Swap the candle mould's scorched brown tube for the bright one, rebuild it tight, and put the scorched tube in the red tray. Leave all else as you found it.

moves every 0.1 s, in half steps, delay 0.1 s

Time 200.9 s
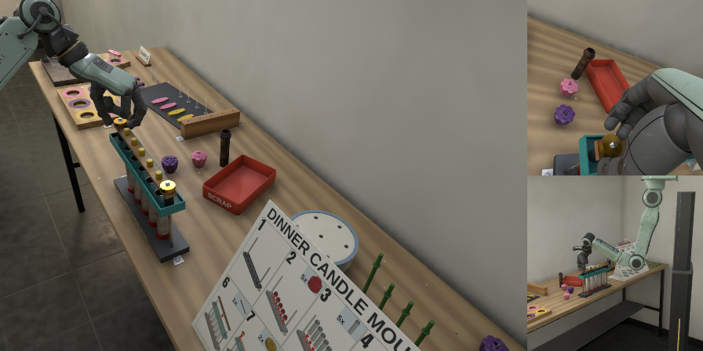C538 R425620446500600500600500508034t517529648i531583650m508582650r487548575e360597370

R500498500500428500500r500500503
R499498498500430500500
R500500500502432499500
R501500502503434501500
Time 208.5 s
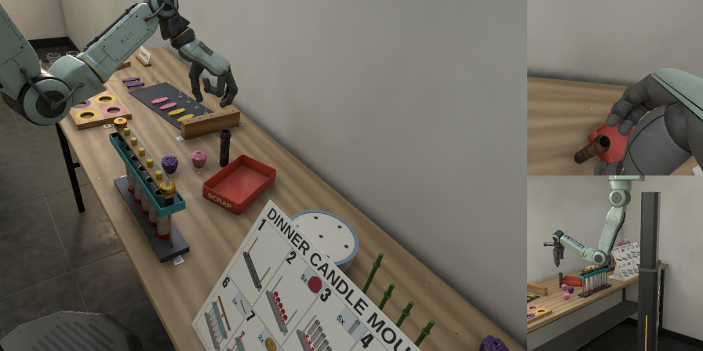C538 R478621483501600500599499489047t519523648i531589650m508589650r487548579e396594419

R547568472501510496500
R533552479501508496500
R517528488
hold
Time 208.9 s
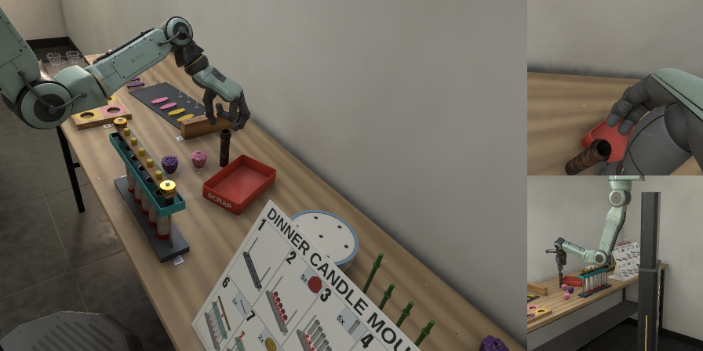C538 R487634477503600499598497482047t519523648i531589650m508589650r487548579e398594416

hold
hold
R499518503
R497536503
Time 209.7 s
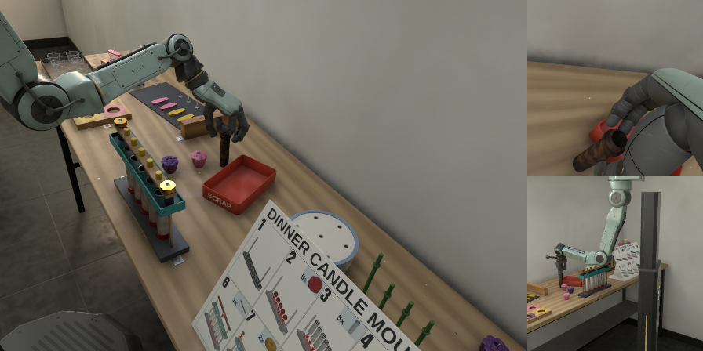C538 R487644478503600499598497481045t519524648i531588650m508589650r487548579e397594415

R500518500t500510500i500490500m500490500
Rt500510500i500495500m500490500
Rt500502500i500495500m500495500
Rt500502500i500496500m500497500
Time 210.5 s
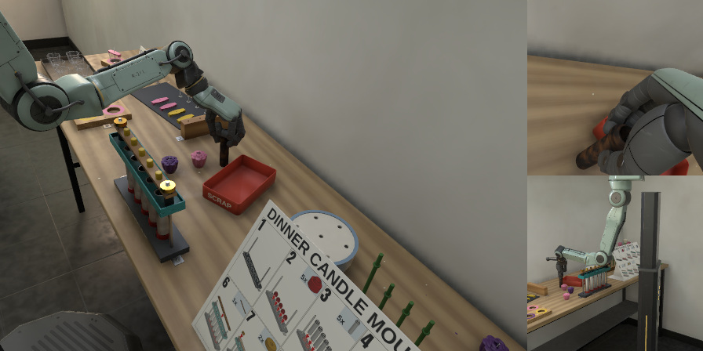C538 R487648478503600499598497482019t520537648i530575649m508576650r487548577e396595415

R501460497498502501500t501520494i499490497m499489496r500500497
R502448487494506502500t501520493m500489495r500500497
R504442473491512503500t501522493i498489497m500488495r500500497
R510448454484520503500t501523491i498489496r500501497
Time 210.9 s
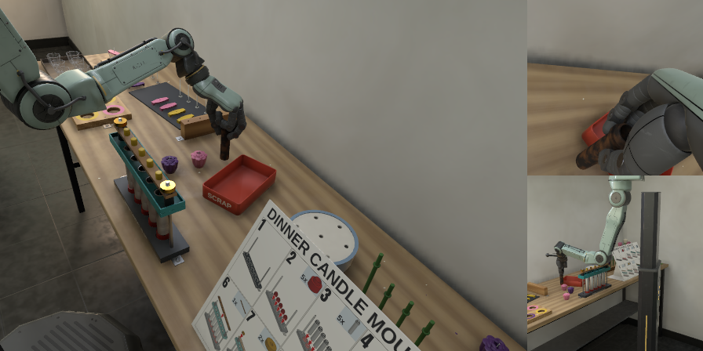C538 R487638475503600497598497478017t520539648i531575649m508575649r487548573e397594416

R515458438478524505500t501526491i498486496m500485494r500501497
R518474429477526508500t501525491i498487496m500486494r500501497
R522490425478528509500t501523492i498488496r500501497
R527500422478528509500t501520494i498491497m499489496r500501498
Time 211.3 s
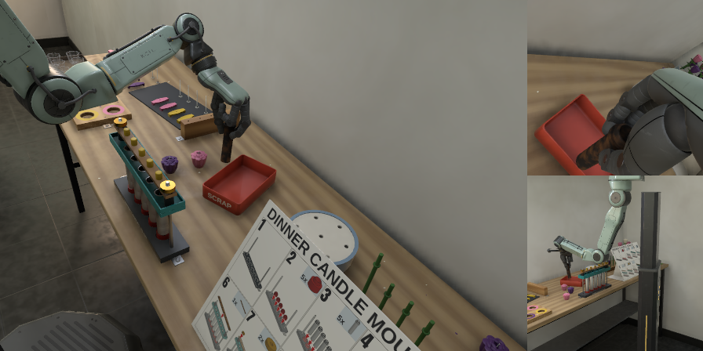C538 R490631461497598482592496461017t520538648i531574649m508575649r487550569e402592419

R527506422478528509500t500517495i498492498m499490497r500502499
R521508436482522508500t500515496i498493498m500491497
R515506455487514506500t500513496i499494498m500492497
R508500479t500511497i499495499m500493497
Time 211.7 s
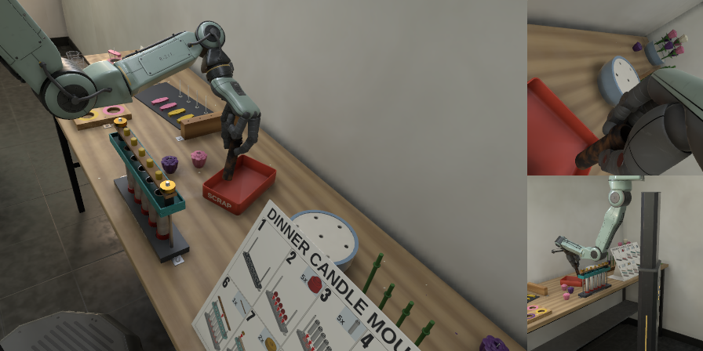C538 R495632445486594470584496446018t520538648i531574650m508575650r486552568e409590421

R501500496497502499500t500509498i499497499m500494498
Rt499508498m500495498
R500500500t499508498
R500502500t499507498i500498499
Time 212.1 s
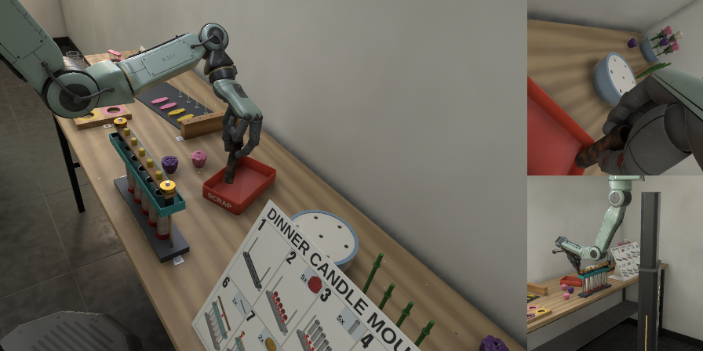C538 R496632444485594469583495444019t519537648i530574650m508575650r486552568e411589421

R499514498
R497528499t500508498i500497499
R497538499t500509497
R498546501m500494497
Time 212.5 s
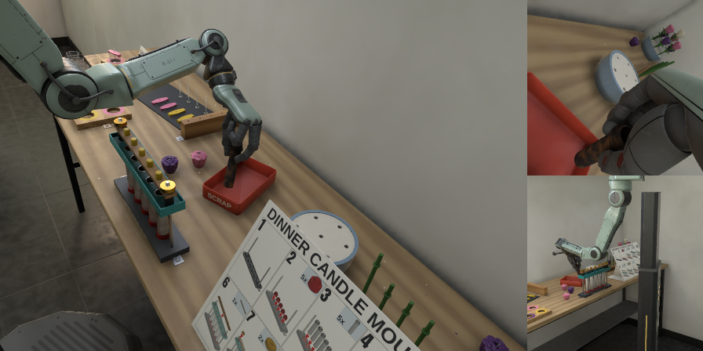C538 R496636443485594469583495444019t519537648i531575649m508575650r486552568e410589421

R496548501t500511497i499496499m500493497
R499544503t500516496i498493498m500491496
R506532513t501521493i498491497m499488495
R514522523
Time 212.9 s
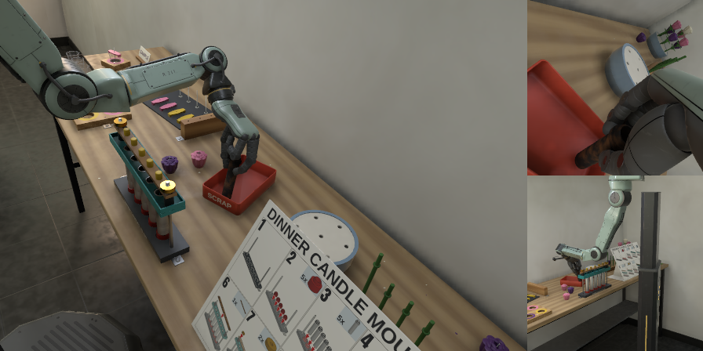C538 R495646444485594469583495444018t519537648i531574649m508575650r486552568e410590420

R520516529t501519494m500489496
R520520529i499492498
R518526528
R517528526
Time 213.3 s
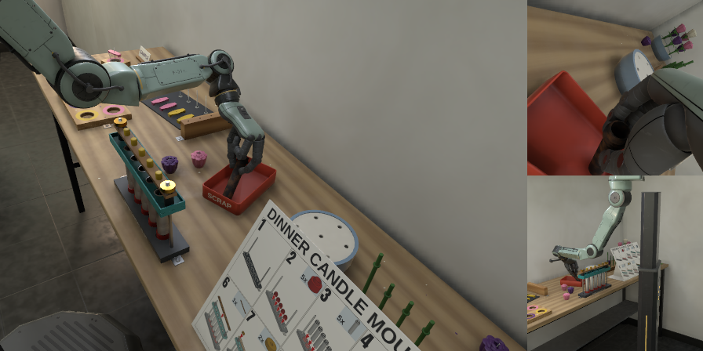C538 R500650450485594468583494444018t519538648i531575650m508574649r486552568e415586426

R514532523t500517495m500491496
R513534521t500515496i498492498m500491497
R512536517t500514496i498493498m499492498
R511536515t500514496m499493498
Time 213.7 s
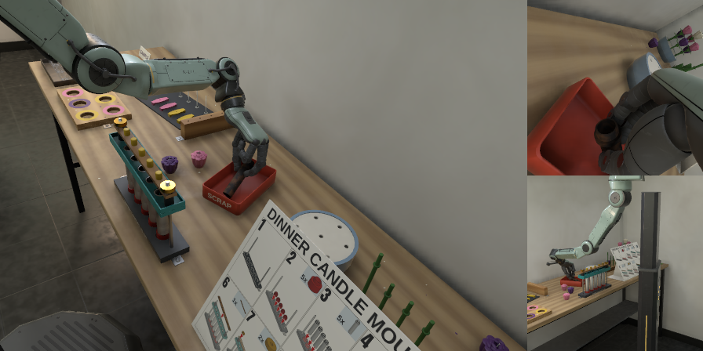C538 R503657455485594468583494444019t519537648i531575650m508574649r486552568e421580432

R508534512t501514496m500495498
R506526511t501510498i499495499m500496499
R504514507t501503499i500498499m500499500
R503504503t501500500i500501500m499500500
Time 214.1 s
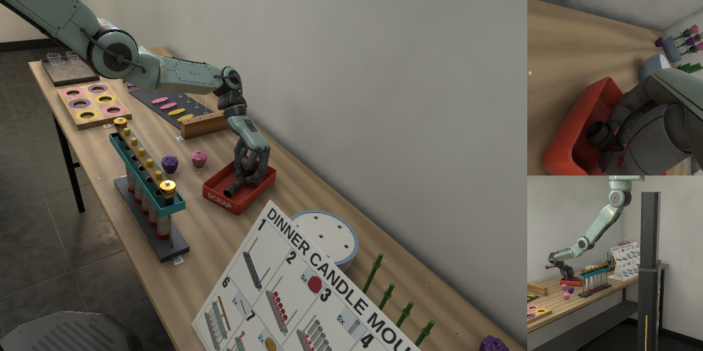C538 R504664458485594468583494444021t518535649i530576650m508574649r486552568e427574438

hold
Rt501500500i500501500m500501500
Ri500501500
Rt500498500i500503500m501503500
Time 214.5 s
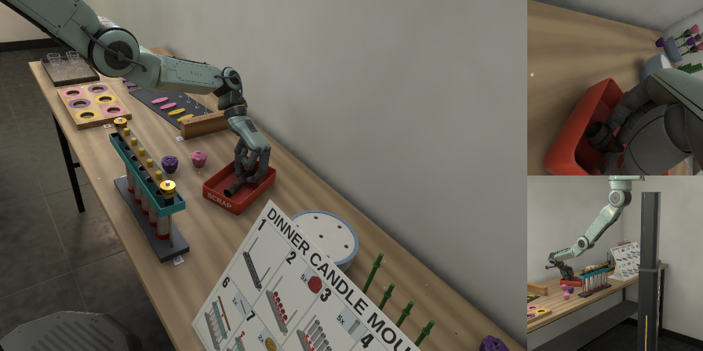C538 R505664458485594469583494444024t518534649i531577650m508576649r486552568e427573438

Rt500494500i500507500m500508500r500499503
Rt501493500m500508501r500499506
Rt501497500m500505501r500499506
Ri500501500r500499506
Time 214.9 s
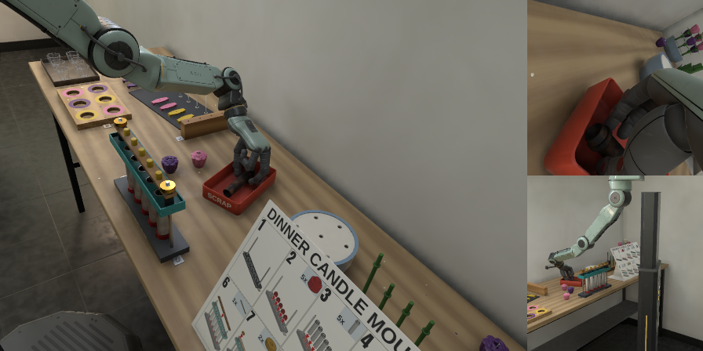C538 R505664458485594469583494444037t519528649i531584650m508583650r487551572e427573438

Rr500498505
Rr500498504
Rr500499503
hold
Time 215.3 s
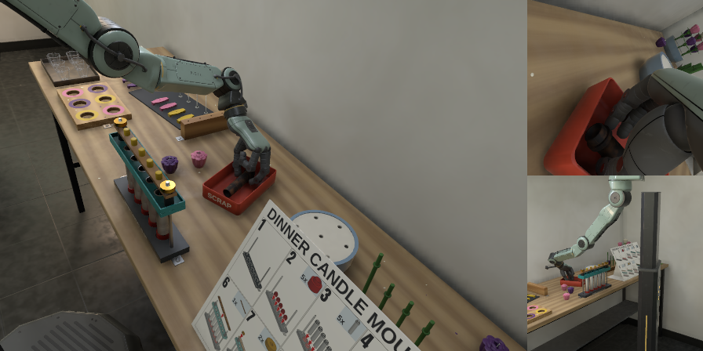C538 R505664458485594469583494444037t519528649i531584650m508584650r487548579e427573438

hold
R500474500
R500446500
R499428498
R497416499
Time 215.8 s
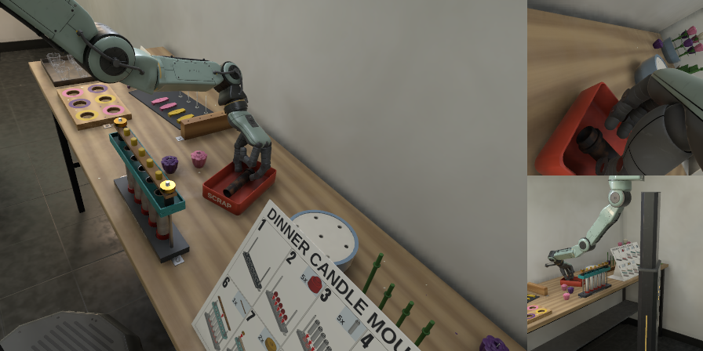C538 R505658458485594469583494444037t519528649i531584650m508584650r487548580e424576435

R495412497t500497500i500502500m500503500
R485414492t500494500i500506500m500506500
R474420485499500503500t500491500i500509500m500509500
R466434480t500491500i500509500m500509500
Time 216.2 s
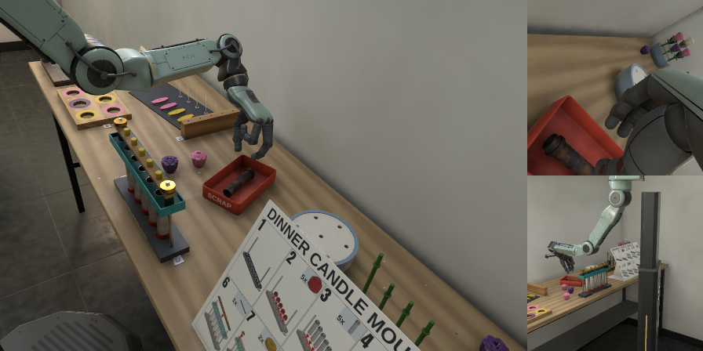C538 R503639457486594469583494444042t519526649i531587650m508587650r487548580e419581431

R461454477
R472478484
hold
hold
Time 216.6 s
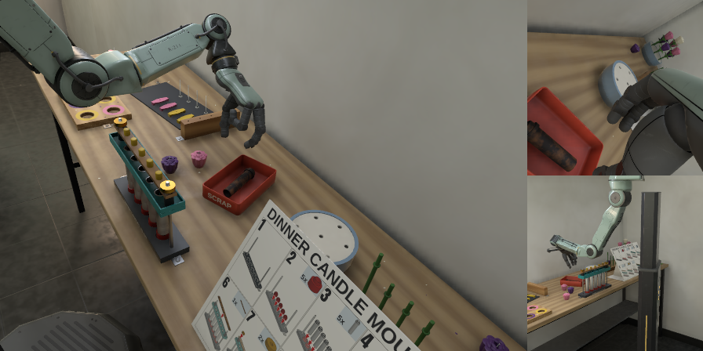C538 R496629453485594469583495445059t519517649i531595650m508596650r487548580e414586427

R503500501
hold
hold
hold
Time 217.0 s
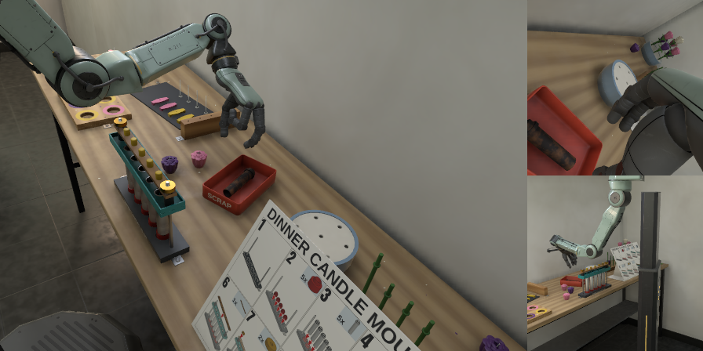C538 R496629453485594469583495444060t519517649i531595650m508596650r487548580e414586427

R500498500
hold
hold
hold
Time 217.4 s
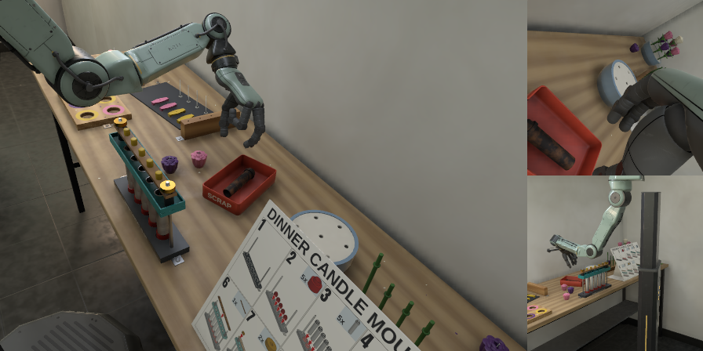C538 R496629453485594469583495444060t519517649i531595650m508596650r487548580e414586427

hold
hold
hold
hold
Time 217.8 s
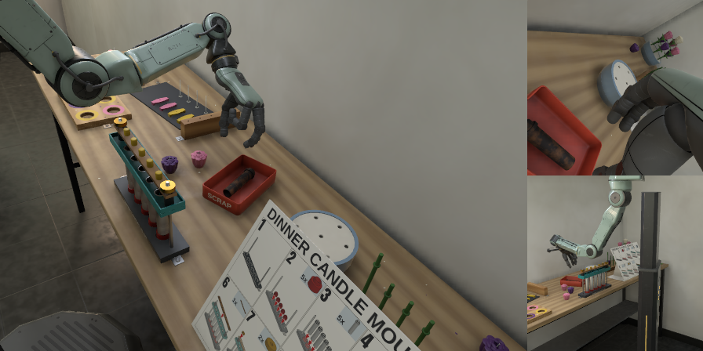C538 R496628453485594469583495444060t519517649i531595650m508596650r487548580e414586427

hold
hold
hold
hold
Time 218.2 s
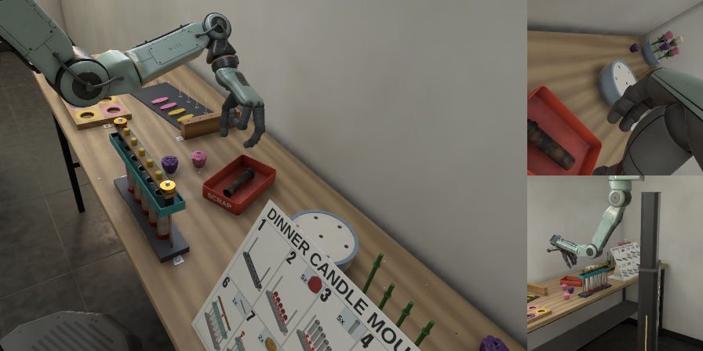C538 R496629453485594469583495444060t519517649i531595650m508596650r487548580e414586427

done
